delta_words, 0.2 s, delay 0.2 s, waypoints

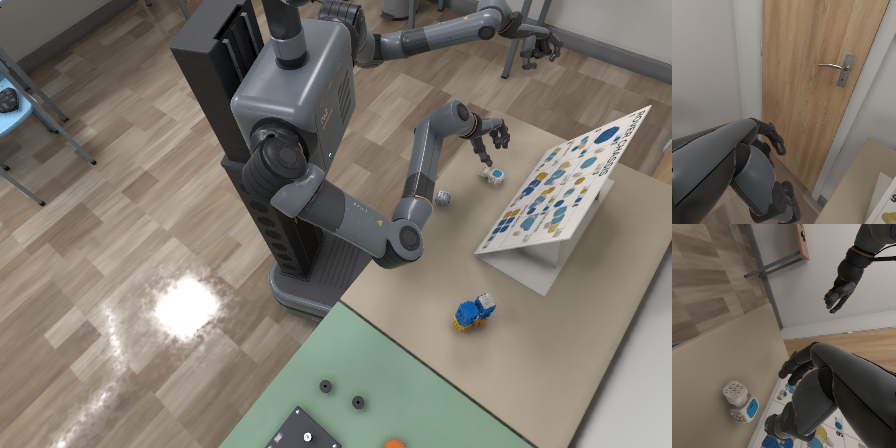R 336 906 718, 47 81 -36, 60 1 80, 53, tips 17 12 124, 27 82 125, 6 82 125, -13 40 66. L 501 841 967, 29 75 -60, -90 1 -43, 22, tips 17 -20 107, 26 -73 109, 6 -44 75, -13 -40 66. Base. Camera 1003, -9 86 50, 99 11 0

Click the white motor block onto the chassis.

R left 62 down 22 away 22 tipnear 2 ccw 5 tipright 4 open 1t500500500i500501500m500501500r500500500 L right 16 down 42 away 38 ccw 1 open 1t500500500i500499500m500499499r500500500 B500500500
